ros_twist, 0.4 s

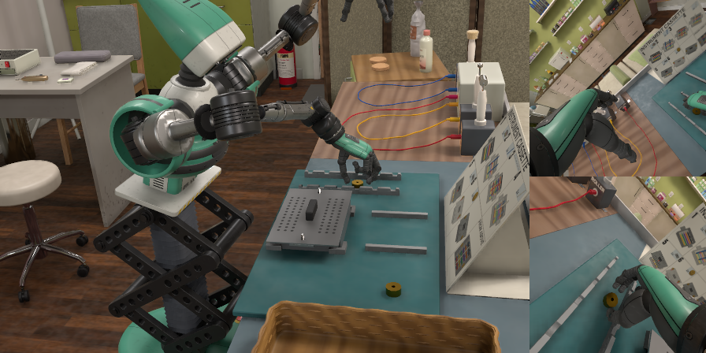R 507 72 41, 1 -1 -100, 95 32 0, 40, tips 15 19 124, 24 74 125, 6 74 126, -10 40 66, -22 39 60. L 480 281 409, 0 0 -100, -100 0 0, 96, tips 15 12 123, 21 -106 124, 4 -106 125, -13 -107 122, -28 -104 102. Base. Camera 893 -1366 765, -37 82 -43, 92 38 -8

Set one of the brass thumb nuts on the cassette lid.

right_twist: {linear: {x: -0.001, y: 0.000, z: -0.021}, angular: {x: 0.00, y: 0.00, z: 0.00}}
right_gripper: {position: 0.029}
right_thumb: {thumb_x: 0.000, thumb_y: 0.013, thumb_z: 0.000}
right_index: {index_x: 0.000, index_y: -0.013, index_z: 0.000}
right_middle: {middle_x: 0.000, middle_y: -0.015, middle_z: -0.002}
right_ring: {ring_x: 0.000, ring_y: 0.000, ring_z: 0.000}
right_little: {little_x: 0.000, little_y: 0.000, little_z: 0.000}
left_twist: {linear: {x: 0.000, y: 0.000, z: 0.000}, angular: {x: 0.00, y: 0.00, z: 0.00}}
left_gripper: {position: 0.096}
left_thumb: {thumb_x: 0.000, thumb_y: 0.000, thumb_z: 0.000}
left_index: {index_x: 0.000, index_y: 0.000, index_z: 0.000}
left_middle: {middle_x: 0.000, middle_y: 0.000, middle_z: 0.000}
left_ring: {ring_x: 0.000, ring_y: 0.000, ring_z: 0.000}
left_little: {little_x: 0.000, little_y: 0.000, little_z: 0.000}
cmd_vel: {linear: {x: 0.000, y: 0.000}, angular: {z: 0.000}}
